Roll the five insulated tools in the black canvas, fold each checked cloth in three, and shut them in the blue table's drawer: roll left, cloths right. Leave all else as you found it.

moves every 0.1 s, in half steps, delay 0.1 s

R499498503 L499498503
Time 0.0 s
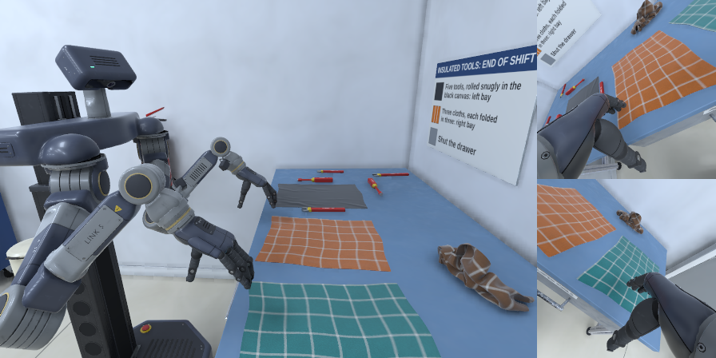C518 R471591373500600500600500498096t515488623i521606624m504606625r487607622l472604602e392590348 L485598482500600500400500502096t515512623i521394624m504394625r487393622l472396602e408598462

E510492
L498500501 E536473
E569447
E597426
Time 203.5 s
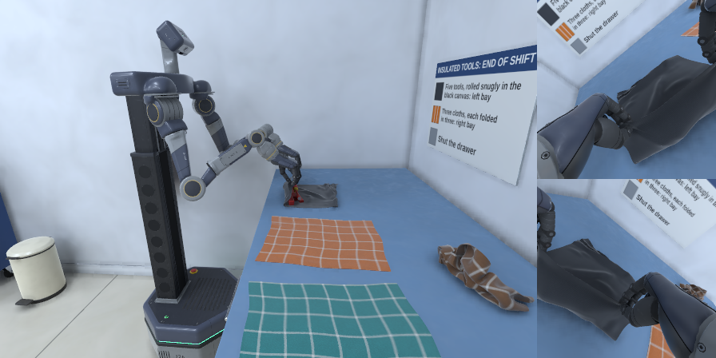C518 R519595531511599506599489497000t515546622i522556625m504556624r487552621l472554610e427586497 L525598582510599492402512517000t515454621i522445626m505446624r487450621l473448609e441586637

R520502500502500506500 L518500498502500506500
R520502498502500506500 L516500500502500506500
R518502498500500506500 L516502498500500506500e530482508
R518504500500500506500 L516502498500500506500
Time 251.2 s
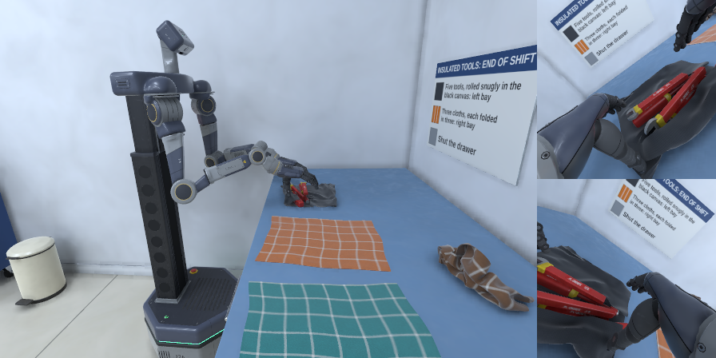C518 R530602528536593507593464495096t515488623i521605624m504606626r488606622l472604602e417589500 L528609580534593485408536516096t515512623i521394624m504394626r487393622l473399604e421591631

R510510500
R506514500
R502514500
R498514500
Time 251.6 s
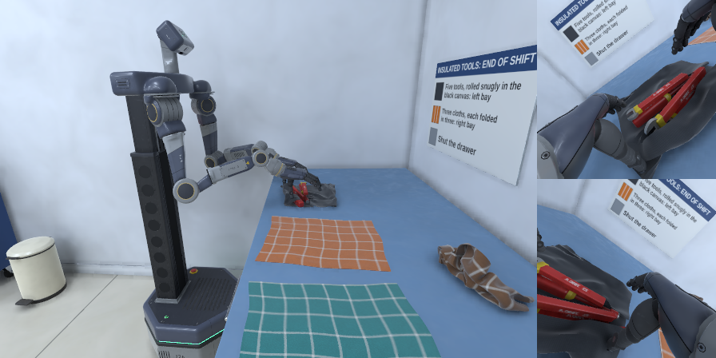C518 R533604528536593507593464495096t515488623i521605624m504606626r488606622l472604602e419588499 L528609580534593485408536516096t515512623i521394624m504394626r487393622l473399604e421591631

R496514500
R496514500
R496512500
R496508500
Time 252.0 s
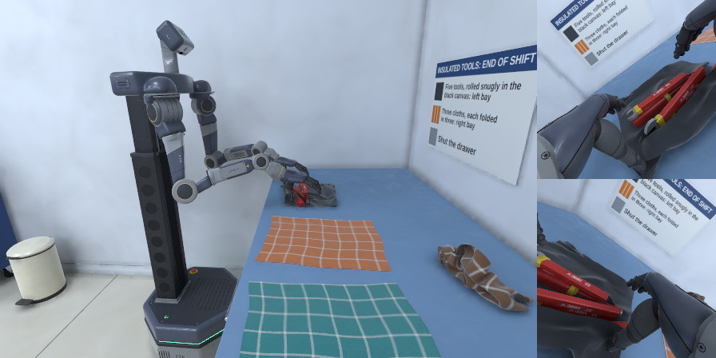C518 R533608528536593507593464495096t515487623i521605624m504606626r488606622l472604602e418589500 L528609580534593485408536516096t515512623i521394624m504394626r487393622l473399604e421591631

R496504500
R496502500
hold
hold
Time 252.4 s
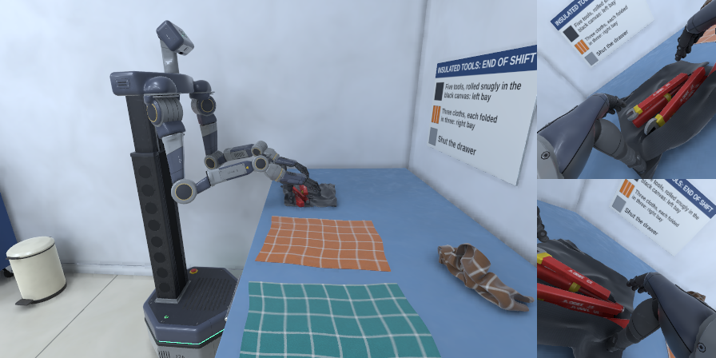C518 R532609528536593507593464495096t515487623i521605624m504606626r488606622l472604602e417589501 L528609580534593485408536516096t515512623i521394624m504394626r487393622l473399604e421591631

hold
R496498502 L496498502
R494498502
R490498500 L494498500
R486498500 L492500500
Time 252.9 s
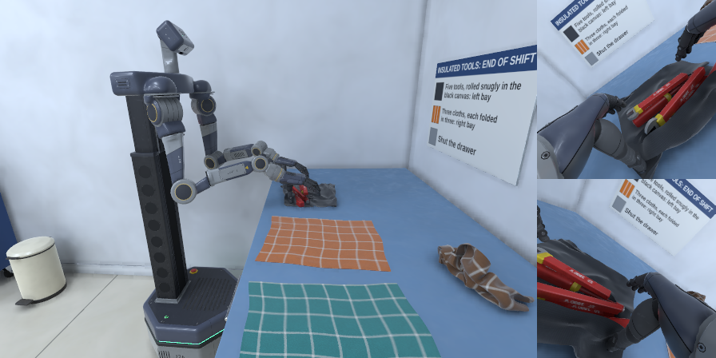C518 R532609528536593507593464495096t515487623i521605624m504606626r488606622l472604602e416589501 L527608581534593485408536516096t515512623i521394624m504394626r487393622l473399604e420591631

R484500502 L488500500
R482498502 L488500502
R482498502 L488500502
R482498502 L488500502
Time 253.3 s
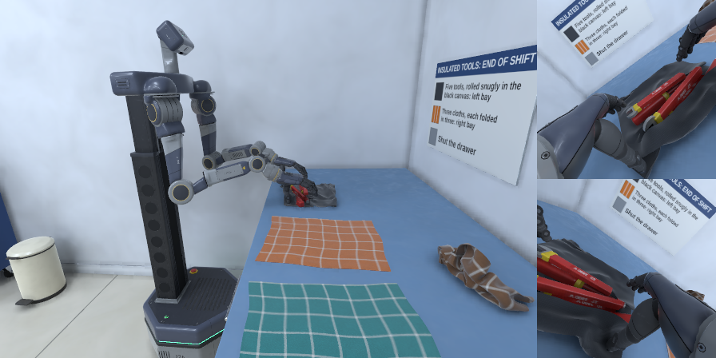C518 R529609528536593507593464495096t515487623i521605624m504606626r488606622l472604602e413590503 L526609581534593485408536516096t515512623i521394624m504394626r487393622l473399604e418592629

R482500502 L490498502
R482500502 L490498502
R480500502 L488500500
R480500502 L488500500
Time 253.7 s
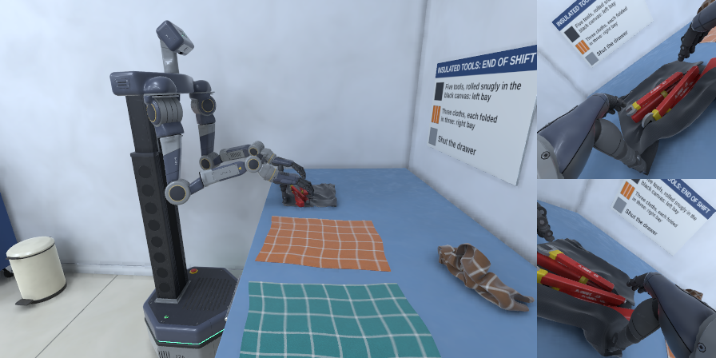C518 R525609529536593507593464495096t515487623i521605624m504606626r488606622l472604602e409591506 L524609581534593485408536516096t515512623i521394624m504394626r487393622l473399604e415592627

R482498502 L488498502
R482498500 L488498502
R482500500 L488500502
R482498502 L488500502
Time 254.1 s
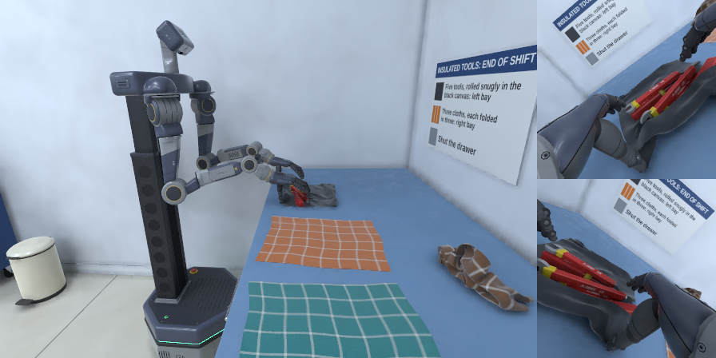C518 R522609529536593507593464495096t515487623i521605624m504606626r488606622l472604602e405592510 L521609581534593485408536516096t515512623i521394624m504394626r487393622l473399604e411592624

R482498502 L488500500
R480500502 L488500500
R480500502 L486498502
R482498502 L486498502
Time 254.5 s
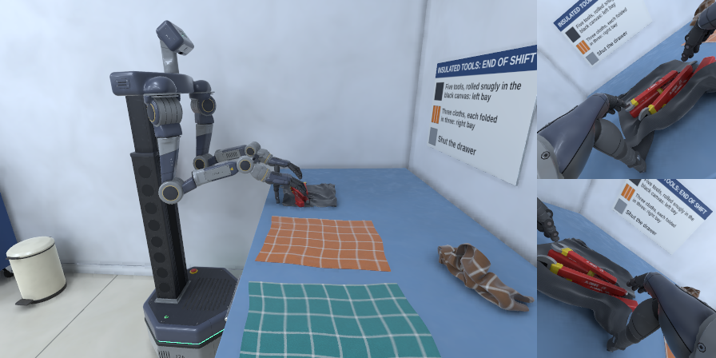C518 R518609529536593507593464495096t515487623i521605624m504606626r488606622l472604602e401592514 L519609581534593485408536515096t515512623i521394624m504394626r487393622l473399604e408592621

R482498502 L488500502
R482500502 L488500502
R484500502 L488500500
R486498500 L490498500
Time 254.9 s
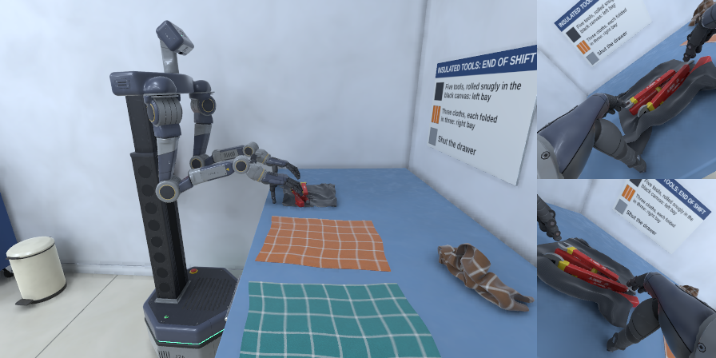C518 R514609530536593507593464495096t515487623i521605624m504606626r488606622l472604602e396592518 L517609582534593485408536516096t515512623i521394624m504394626r487393622l473399604e404591618

R488498500
R492500502 L494500500
hold
hold
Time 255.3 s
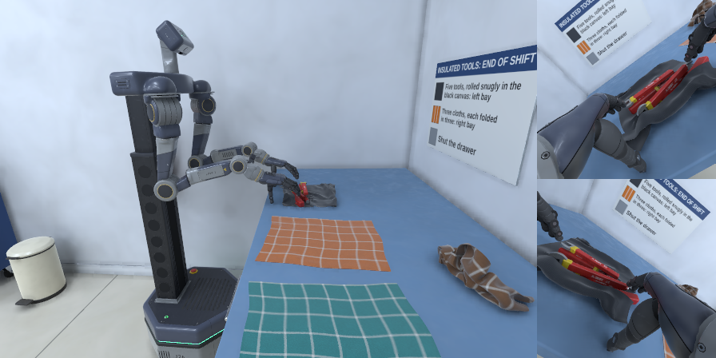C518 R512609530536593507593464495096t515487623i521605624m504606626r488606622l472604602e394592521 L515609582534593485408536516096t515512623i521394624m504394626r487393622l473399604e402591616

hold
hold
R498498500
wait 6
R498498500t500501501l500500501 L500496502502498502500t500499501i500501501m500501500
R498496500500500502500t500502501i500498501m500498500r500498500l500499501 L500492502t500497501i500502501m500503500r501503500l499498499
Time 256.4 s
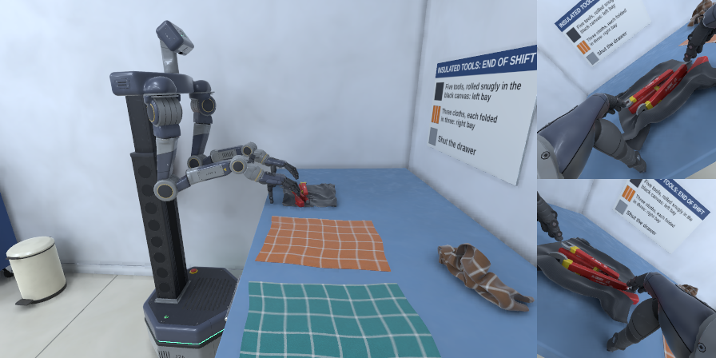C518 R512609530536593507593464495096t515487623i521605624m504606626r488606622l472604602e394592521 L515609582534593485408536516096t515512623i521394624m504394626r487393622l473399604e402591616

R498494500500500504500t500502501 L500488500500500504500
R498494500500500504500t500504501i500496501m500497500r500497500l500498501 L502486498500500508500t500496501i500505501m500503500r500503500l499500500
R498492500500500506500t500507502m501500500l500498501 L504486500502500510500t500494501m501500500r500503500
R496490500500500506500t500511503i500497501m500499500r500496500l500497502 L502486500502500512500t500490502i500505501m500501500r500505500l500503501
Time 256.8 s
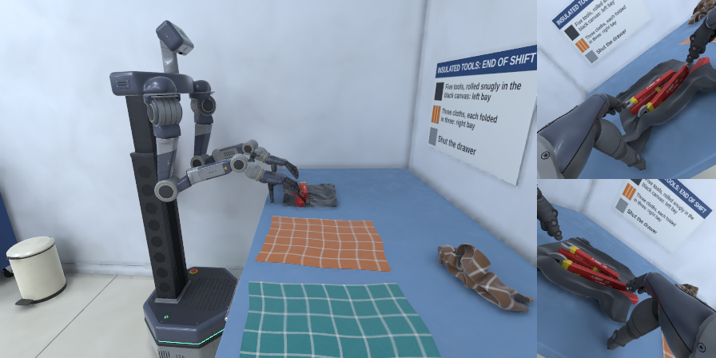C518 R512608530534594507594466495096t515490624i521602626m504604625r488604622l472603603e395592519 L516607582530594486407532515096t515509624i521398625m504397626r488397622l472399604e407592620

R496490500500500506500t500501500i500503499 L502486500502500512500t500497500i500503500m500504500
R496490500500500506500t500504501i500503499m500498500r500496500l500497502 L502488500502500512500t500498500i500504500r500504500l500502501
R496488500500500506500t500497499i500503499m500497500l500499501 L502492498502500512500t500499499i500503500m500504500r500504500e556492541
R494488500500500506500t500501499i500501499m500495500r500496500l500497502 L504496500502500512500t500498500i500504500m500505500r500504500l499501501
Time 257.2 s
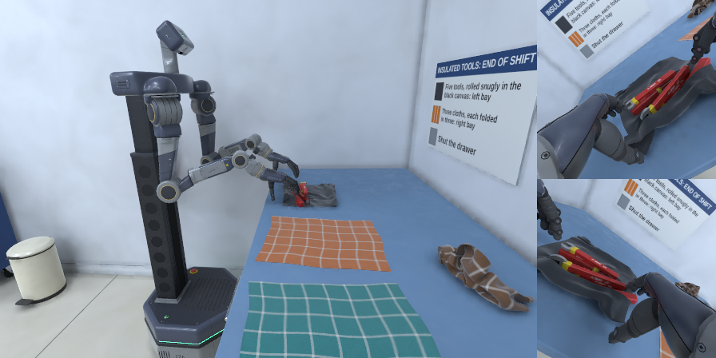C518 R511606530529595507596471495089t515496625i521598627m504602625r488600622l472600605e398592516 L516604582522597488404523516085t515502625i521403626m504400625r488402622l473405607e418592629

R494488500502500508500t500500499i500502499m500495500 L504500500504500514500t500497500i500504500r500504500
R494488500502500508500t500502499i500498499m500495500r500496500l500496502 L504502498504500516500t500496500i500504500m500505500r500504500l500504501
R494486500500500506500t500503500i500497498m500495500r500497500l500498501 L504506498504498516500i500504500m500505500r500504500l500503501
R492486500500500506500i500507498m500499500r500499500l500499500 L504508498504498514500t500497500i500504500m500505500r500504500l500504501
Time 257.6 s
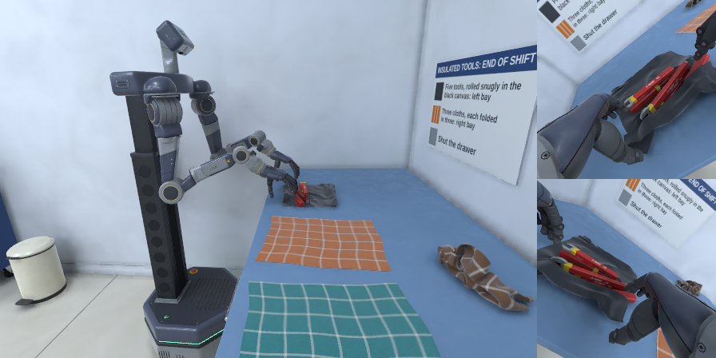C518 R510604530524597508597476495082t515498625i521594627m504596625r488595622l472596607e402592512 L517605582511599491402513516077t515498625i521408626m504406625r488407622l473407608e430589636

R490486500500500506500t500510501i500503499m500497500r500499500l500499500 L504510500504498514500t500497500i500504500m500505500r500504500l500503501
R490488498502500506500t500504500i500499499m500495500r500495500l500496501 L504510500504498514500i500504500m500505500r500504500l500504501
R492490498502500506500i500491499 L502512498502500512500t500497500i500504500m500505500r500504500
R494490498500500506500t500501499i500492499m500495500r500495500l499499500e520498476 L500512500502500508500t500497500m500504500
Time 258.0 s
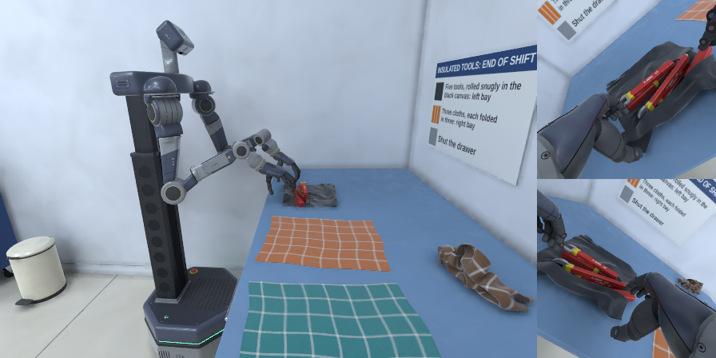C518 R508601530520598508598481495073t515505625i521595626m504592625r488592622l473590609e405592510 L518607581500600494401501514067t515495625i521414626m504412625r488413622l473412609e438586638

R494492500500500504500i500497500 L498514500502500504500t500497500
R494494498500500504500t500504500i500496500m500496500r500497500l499501499 L498516498t500497500
R494494500500500504500t500504500m500499500 L498514500t500497500i500502500m500502500
Rt500510500i500494500m500497500r500498500l499502499 L498512502t500499500i500501500m500501500r500501500l500501500
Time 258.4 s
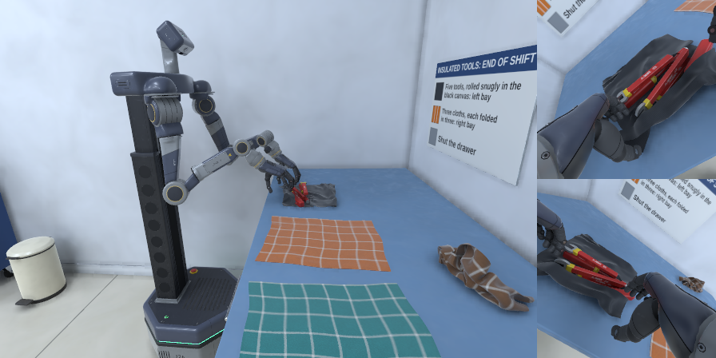C518 R507600529516598509599484494066t515507624i521588626m504587625r488587622l473585610e407592507 L518610581496600495401497514060t515491625i521416626m504416626r488415622l473413609e440586638

R496498500500500502500t500501500i500499500m500499500 L498510500t500498500i500502500m500501500
Rm500499500 L498506500t499500500i500499500m500499500
Ri500501500 L498502500i500499500
hold
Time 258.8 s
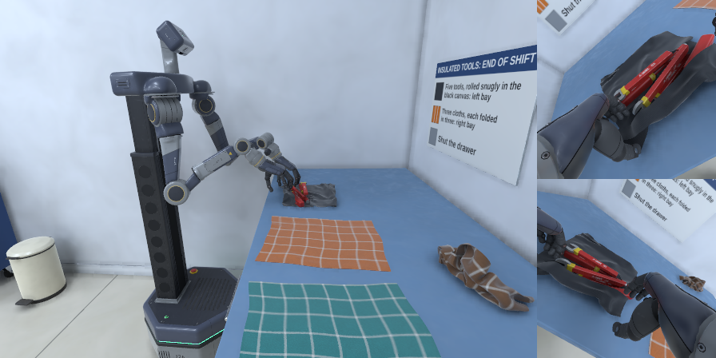C518 R507599529514599509599486494059t515511624i521584625m504585625r488585622l473584611e408591506 L518613581496600495401497515057t515490625i521418626m504417626r488416622l473414609e439587637

hold
Lt500499500i500502500m500503500r500502500l500502500
L498500500500500502500t500497500i500505500m500505500r500505500l500504500
L496500500m500505500l500504500
L496500500500500502500t500496500i500505500m500505500r500505500l500504500
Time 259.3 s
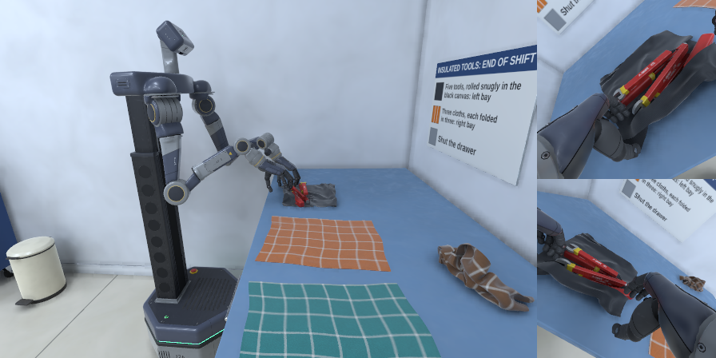C518 R507599529514599509599486494060t515509624i521585626m504585625r488585622l473584611e408591506 L518613581495600495401496515053t515488625i521420626m504420626r488419622l473418609e439587637

L496498500500500502500t500496500i500505500m500505500r500505500l500504500
L496498502500500502500t500496500i500506500m500505500r500505500l500504500
L496498500500500502500t500496500i500506500m500505500r500506500l500504500
L496498500500500502500t500495500i500506500m500506500r500506500l499504500
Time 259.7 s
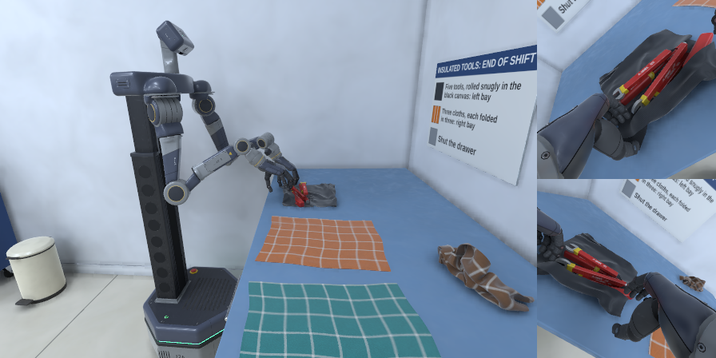C518 R507599529514599509599486494060t515509624i521585626m504585625r488585622l473584611e408591506 L517613581494600495401494514042t515484625i521427626m504426626r488425622l473423609e439587637

L496500500500500502500t500495500i500506500m500506500r500506500l499504500
L496500500500500502500t500494500i500506500m500506500r500506500l500504500
L496498500500500504500t500494500i500506500m500506500r499506500l500505500
Lt500494500i500506500m500506500r499506500l500505500
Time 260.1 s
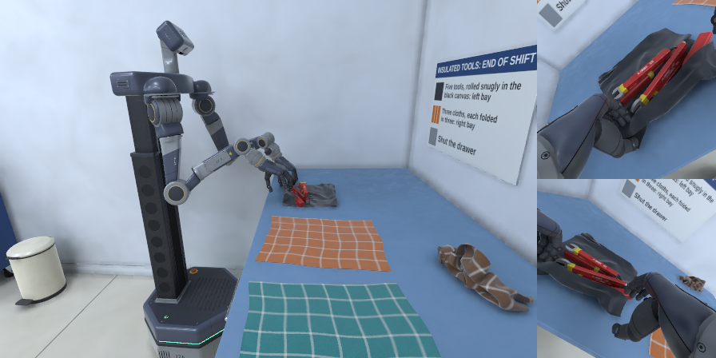C518 R507599529514599509599486494060t515509624i521585626m504585625r488585622l473584611e408591506 L517613581492600495401492514028t515477625i521434626m504434626r488433622l472428609e439586637

Lt500494500i500507500m500506500r500506500l500505500
Lt500494500i500507500m500506500r500506500l500505500
Lt500494499i500507499m500506499r500506500l500506500
Lt500493499i500507499m500506499r500506499l500506500
